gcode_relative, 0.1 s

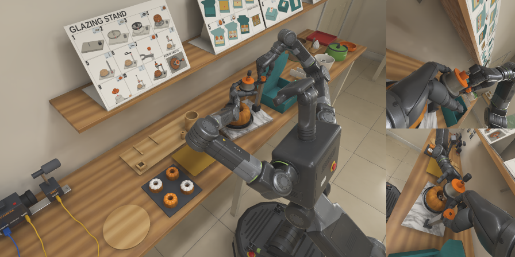R 449 -275 249, 0 0 -100, 40 91 0, 13, tips 18 28 124, 18 67 126, 7 45 63, -10 42 56, -22 41 51. L 472 -167 234, -27 -96 0, -96 27 0, 95, tips 15 8 124, 24 -102 126, 6 -101 125, -10 -40 66, -21 -39 59. Base. Camera -46 829 987, 48 -54 -69, -75 -67 0

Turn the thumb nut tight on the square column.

T1 G91 G1 X0.0 Y0.0 Z0.0 A-0.2 B-0.1 C4.0 S0.1
T1 M100 (thumb) -0.2 1.7 -1.5
T1 M100 (index) 0.3 -1.7 -1.5
T2 G91 G1 X0.0 Y0.0 Z0.0 A0.0 B0.0 C0.0 S80.1
T2 M100 (middle) 0.0 -0.9 0.5
